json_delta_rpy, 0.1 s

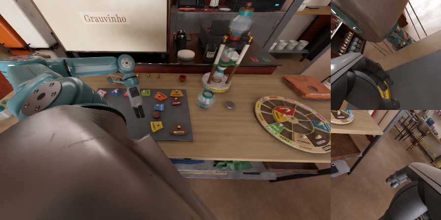R 327 -460 203, 0 0 -100, 94 -34 0, 96, tips 15 -12 123, 21 106 124, 4 106 125. L 215 399 86, 2 -1 -100, 23 97 -1, 26, tips 15 -26 125, 24 -67 126, 6 -67 125. Base. Head 52 52. Camera 113 59 522, 39 49 -78, 78 -62 0

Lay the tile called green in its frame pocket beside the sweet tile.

{"left": {"position": {"x": -17.2, "y": 25.9, "z": -0.2}, "rotation": {"roll": 0.1, "pitch": -0.1, "yaw": 2.4}}}
